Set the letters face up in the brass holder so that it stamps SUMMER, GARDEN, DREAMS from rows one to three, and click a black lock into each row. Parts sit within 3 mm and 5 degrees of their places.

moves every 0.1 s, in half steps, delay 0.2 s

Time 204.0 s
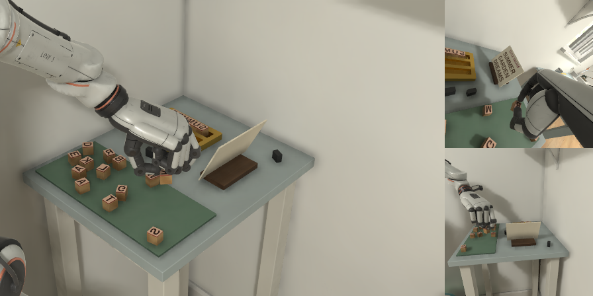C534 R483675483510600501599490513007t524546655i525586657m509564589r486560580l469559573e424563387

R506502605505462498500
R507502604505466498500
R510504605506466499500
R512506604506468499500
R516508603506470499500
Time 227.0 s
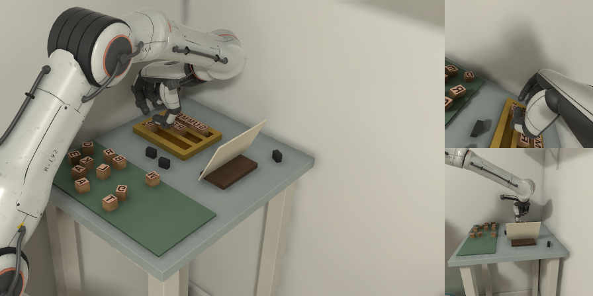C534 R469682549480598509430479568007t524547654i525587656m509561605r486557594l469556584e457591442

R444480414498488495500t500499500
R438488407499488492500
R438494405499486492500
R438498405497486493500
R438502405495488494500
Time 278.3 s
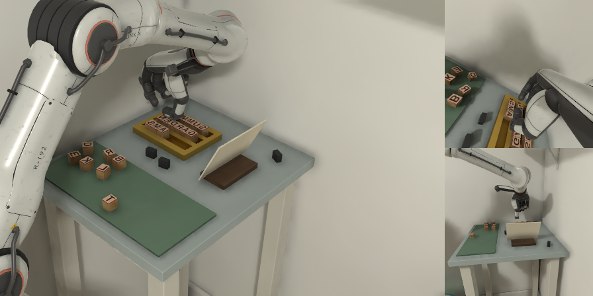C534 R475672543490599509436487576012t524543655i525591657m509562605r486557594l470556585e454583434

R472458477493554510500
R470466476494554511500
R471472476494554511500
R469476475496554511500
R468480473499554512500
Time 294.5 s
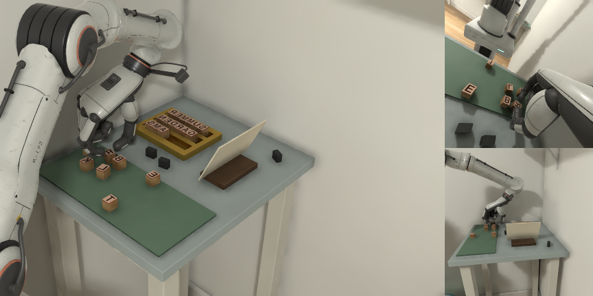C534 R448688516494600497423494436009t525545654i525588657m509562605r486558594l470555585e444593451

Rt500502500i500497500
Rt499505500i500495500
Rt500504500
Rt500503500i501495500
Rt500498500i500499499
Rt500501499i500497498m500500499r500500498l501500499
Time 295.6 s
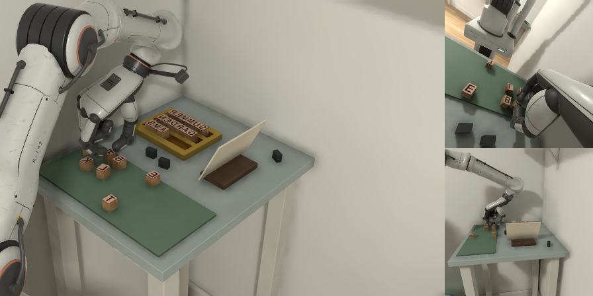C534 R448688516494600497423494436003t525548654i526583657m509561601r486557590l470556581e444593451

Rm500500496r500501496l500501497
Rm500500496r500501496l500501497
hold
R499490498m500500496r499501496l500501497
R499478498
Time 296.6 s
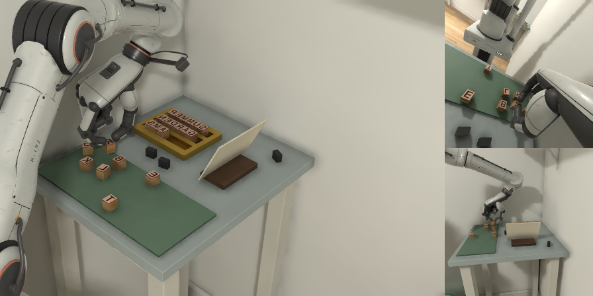C534 R448679515494600497423494436004t525548655i525583657m509563590r486559580l469559573e443591449

R535476460505468491500
R528488479506454489500
R520494491508448488500
R514498498508446488500
R513498499508444490500
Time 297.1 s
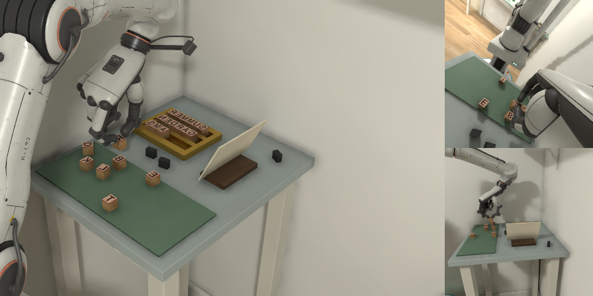C534 R456672506501600503443503418005t525548655i525583657m509564589r486560580l469559572e441582439

R513500501509442491500
R515500500510442493500
R515498500510442493500
R514498502511444495500
R515500504510444498500
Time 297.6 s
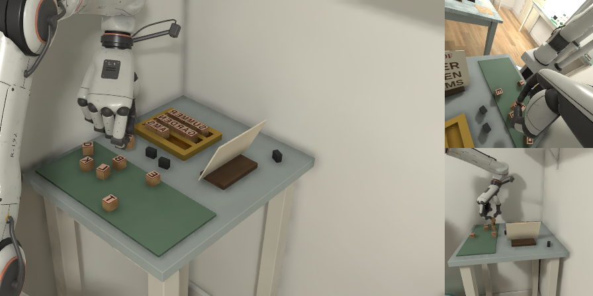C534 R460672507504599514493515401005t525548655i525583657m509564589r486560580l469559572e434577435

R515500504509444500500
R515498504509444500500
R516498506509444500500
R516498506507444501500
R517498508505444502500
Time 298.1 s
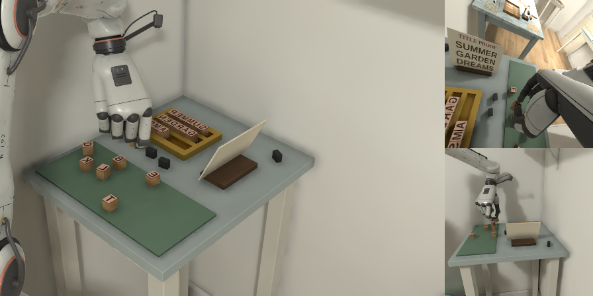C534 R463672509494597523545524414005t525548655i525583657m509564589r486560580l469559572e430572425

R518498510505444502500
R516500510505444502500t499504499r499501499
R516500510503444503500
R517498512503444503500
R517498512503444501500
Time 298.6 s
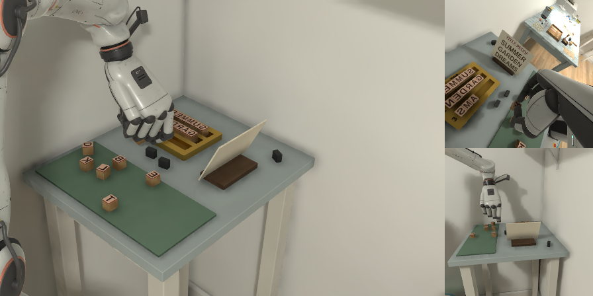C534 R467672512479596520582528450005t524548655i525583657m509564589r485561580l469560572e430568417

R515498513503444501500
R515500513501444502500
R514500516500444500500t501505498i501496498
R514500516502444499500
R512500517501444497500
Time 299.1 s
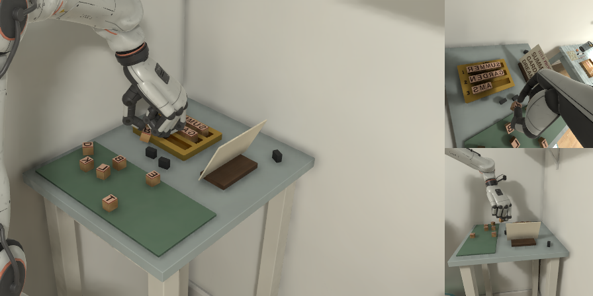C534 R470672515470595506595530500005t523547655i525583657m509564589r485561579l469560572e431567413

R512500517501444497500
R512500517501444497500
R511500515503444497500
R509500516505444496500
R509500516504446494500
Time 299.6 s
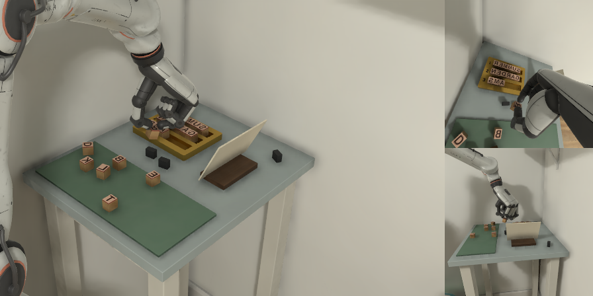C534 R474673519474596489582528550005t523547655i526583657m509564589r485561579l469560572e433567414

R511500515506444493500
R508502514506444495500
R508502514507444497500
R510502513509446496500
R510500513511446495500
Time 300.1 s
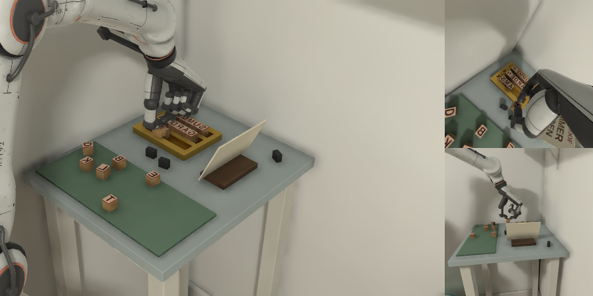C534 R477674524489598481545522586005t523547655i526583657m509564589r485561579l469560572e436568415

R509502511511446495500
R508504512512446497500
R509504511513446499500
R509502511513446501500
R511504510514446502500
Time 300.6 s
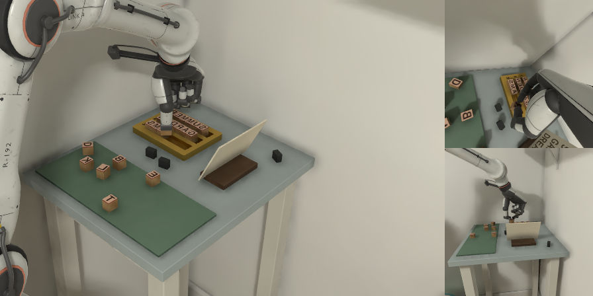C534 R481675528504599488496513599005t523547655i526583657m509564589r485561579l469560572e439570418

R512504512517444503500
R514506511516444506500
R513508509516446506500t502505497
R510508508515452509500
R510508508510460508500
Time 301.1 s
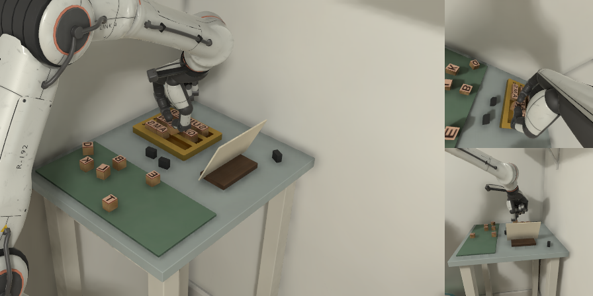C534 R484676532507600504446500584005t523547655i526583657m509564589r485561579l469560572e448574424

R510508507508470507500
R504510505505478506500
R503508501504486505500
R502506499
R499502498501498502500
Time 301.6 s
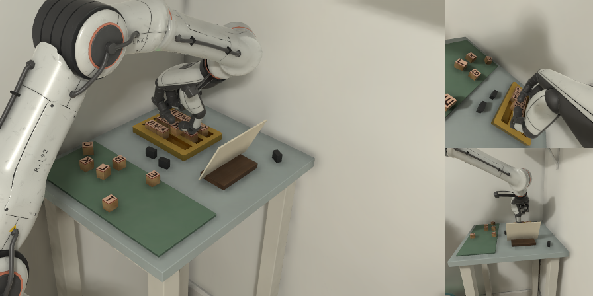C534 R486679535499599514423491563005t525547655i526583657m509564589r485561579l469560572e457582432

hold
hold
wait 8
R499502498498498501500
R499506498496496500500
R497514499501498497500
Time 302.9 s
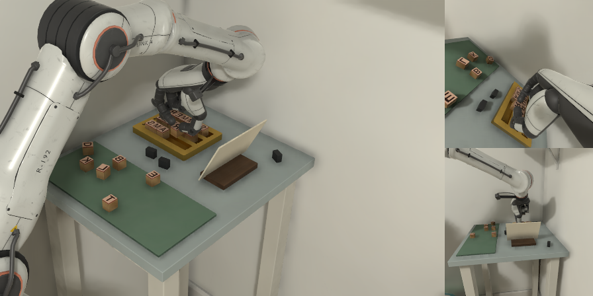C534 R486680535498599514422490561005t525547655i526583657m509564589r485561579l469560572e458584433

R497518497507500492500
R498516495
R500510496503500497500
R501506497
hold
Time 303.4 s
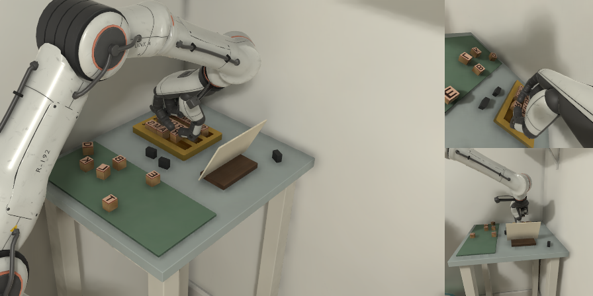C534 R486684535501599516420491560005t525548655i526583657m509564589r485561579l469560572e458583433

R498498496
R496498495
R497498497499500503500
R499498498495500504500
R504502500491498509500
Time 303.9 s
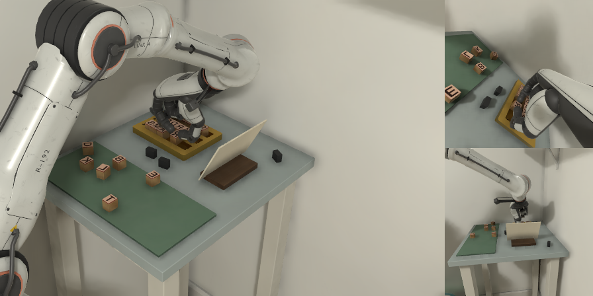C534 R485685535502599516420491560005t525548655i526583657m509564589r485561579l469560572e457583432

R503502501488498512500
R503504503487500510500
R503504501492500506500
R501504502497500503500
R501504502
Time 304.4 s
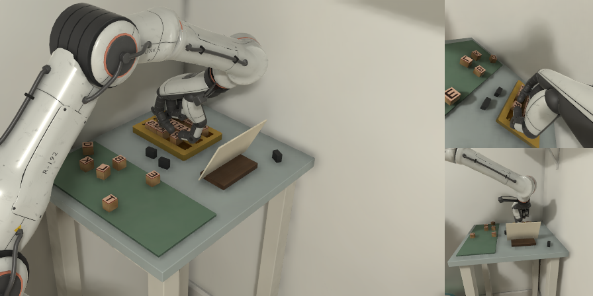C534 R486686535494600508421490560005t525548655i526583657m509564589r485561579l469560572e461588437

R500502500
R501502497502500499500
hold
Rt499505498
hold
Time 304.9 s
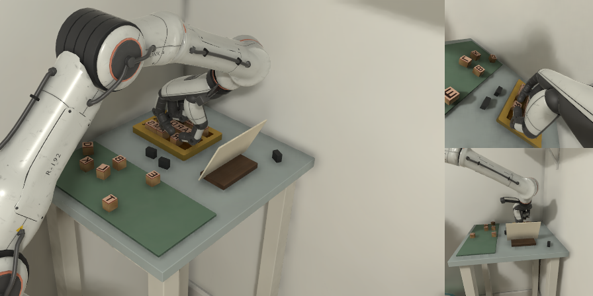C534 R486687535492599507421490560005t525548655i526583657m509564589r485561579l469560572e462590438

hold
Rt500502499i500498499
Rt501500500i500499500
Rt501499500i500501500
Rt500498500i500502500
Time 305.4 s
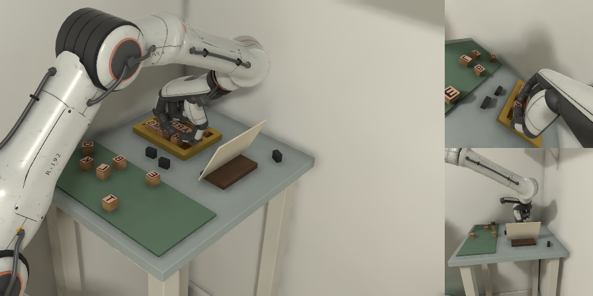C534 R486687535493599507421490560005t524548655i526583657m509564589r485561579l469560572e462590438

Rt500498500
Rt499500500i500503500m500498507r500499502l500500503
Rt500501500m500497510r501497509l501497507
Rm500498512r500499507l501498505
Rm499500509r500499504l501497507
